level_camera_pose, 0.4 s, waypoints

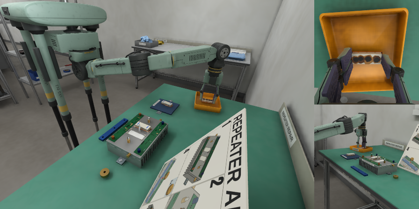R 289 374 694, 0 100 0, -94 0 33, 55. Base. Camera 410, 2 52 85, 100 -3 0
R572594424500600500406500533055 B500500500

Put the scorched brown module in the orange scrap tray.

R572595423500600500406500534046
